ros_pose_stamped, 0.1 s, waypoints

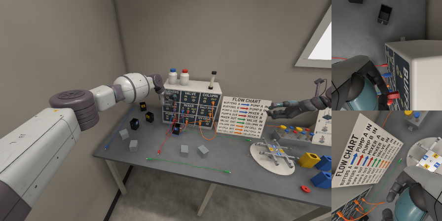R 669 -615 1142, 39 88 -27, 20 -36 -91, 7, tips 24 39 133, 26 78 136, 8 55 93. L 935 -133 1066, 23 -90 -37, 3 -37 93, 0, tips 20 -50 132, 28 -66 136, 9 -54 85. Base. Camera 152 -6 1537, 81 -6 -58, -7 -100 0
right_pose: {position: {x: 0.6694, y: -0.6147, z: 1.1422}, orientation: {x: -0.796, y: 0.029, z: -0.221, w: 0.563}}
right_gripper: {position: 0.0068}
right_thumb: {thumb_x: 0.0242, thumb_y: 0.0390, thumb_z: 0.1335}
right_index: {index_x: 0.0261, index_y: 0.0779, index_z: 0.1355}
right_middle: {middle_x: 0.0085, middle_y: 0.0545, middle_z: 0.0928}
left_pose: {position: {x: 0.9350, y: -0.1332, z: 1.0662}, orientation: {x: 0.823, y: 0.078, z: 0.089, w: 0.556}}
left_gripper: {position: 0.0000}
left_thumb: {thumb_x: 0.0199, thumb_y: -0.0495, thumb_z: 0.1319}
left_index: {index_x: 0.0276, index_y: -0.0655, index_z: 0.1362}
left_middle: {middle_x: 0.0089, middle_y: -0.0545, middle_z: 0.0846}
base: {forward: 0.0000, left: 0.0000, turn_left: 0.000}

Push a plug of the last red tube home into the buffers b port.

right_pose: {position: {x: 0.6692, y: -0.6149, z: 1.1421}, orientation: {x: -0.796, y: 0.028, z: -0.222, w: 0.562}}
right_thumb: {thumb_x: 0.0239, thumb_y: 0.0384, thumb_z: 0.1334}
right_index: {index_x: 0.0258, index_y: 0.0782, index_z: 0.1357}
right_middle: {middle_x: 0.0083, middle_y: 0.0539, middle_z: 0.0933}
left_pose: {position: {x: 0.9345, y: -0.1344, z: 1.0667}, orientation: {x: 0.822, y: 0.077, z: 0.093, w: 0.556}}
left_gripper: {position: 0.0006}
left_thumb: {thumb_x: 0.0242, thumb_y: -0.0426, thumb_z: 0.1329}
left_index: {index_x: 0.0269, index_y: -0.0733, index_z: 0.1348}
left_middle: {middle_x: 0.0089, middle_y: -0.0545, middle_z: 0.0913}
base: {forward: -0.0007, left: 0.0001, turn_left: 0.000}
